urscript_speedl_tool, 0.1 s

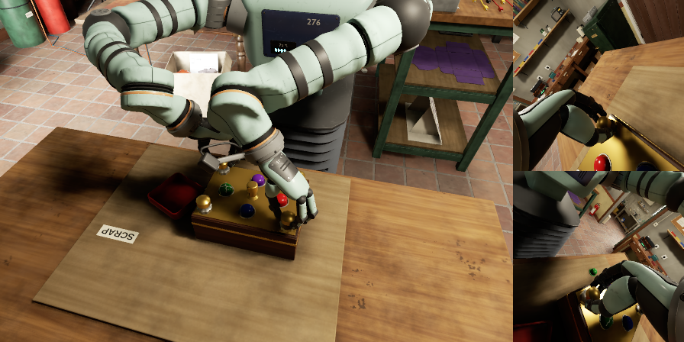R -76 442 476, 0 100 0, 97 0 22, 19, tips 12 24 104, 21 56 106, 5 55 106. L 43 442 341, 0 100 -1, -85 1 53, 19, tips 14 -24 104, 21 -55 105, 5 -56 105. Base. Camera 558, -1 70 71, 100 2 0

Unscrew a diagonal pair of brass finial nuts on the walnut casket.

speedl(in_tool([0.003, -0.003, 0.000, 0.05, 0.02, 1.32]), a=5) # right
rq_move(187) # right
set_thumb([0.000, 0.000, 0.000]) # right
set_index([0.000, 0.000, 0.000]) # right
set_middle([0.000, 0.009, 0.002]) # right
speedl(in_tool([0.001, 0.000, 0.003, -0.02, -0.03, 1.31]), a=5) # left
rq_move(189) # left
set_thumb([0.000, 0.000, 0.000]) # left
set_index([0.002, -0.010, 0.002]) # left
set_middle([0.000, -0.012, 0.001]) # left
set_base([0.000, 0.000, 0.00])
